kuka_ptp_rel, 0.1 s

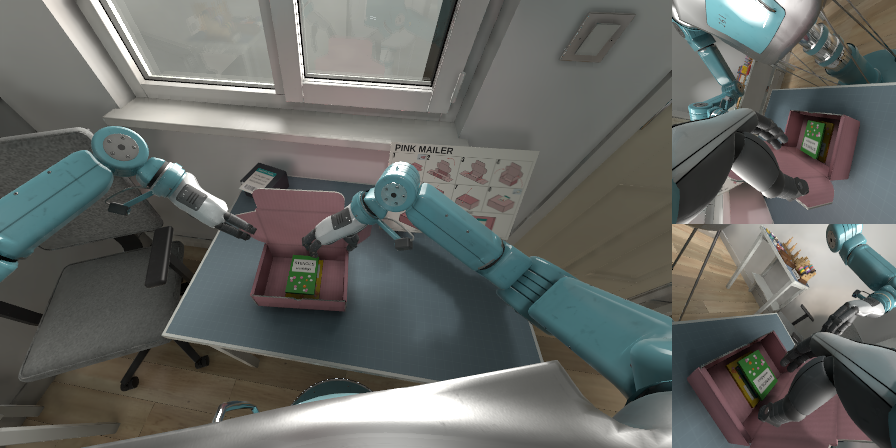R joints 39 25 -43 107 62 -77 -42, 424 -46 172, 14 4 -99, -2 100 3, 66, tips 15 6 125, 21 87 126, 4 87 125. L joints 66 43 -61 87 107 -79 -102, 485 163 221, 27 -23 -93, 64 77 -1, 62, tips 15 -8 125, 21 -86 125, 4 -85 125. Torso joints 326. Base. Camera 135 -11 653, 60 -9 -80, -15 -99 0

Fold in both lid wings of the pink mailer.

R: PTP_REL {A1 0.62, A2 2.55, A3 1.60, A4 1.74, A5 3.85, A6 -0.82, A7 -4.15}
R: GRIP(62.7)
R: SET_thumb({thumb_x -0.1, thumb_y -2.4, thumb_z 0.0})
L: PTP_REL {A1 1.57, A2 -4.79, A3 -0.60, A4 -8.68, A5 -0.28, A6 -2.89, A7 -5.50}
L: GRIP(62.0)
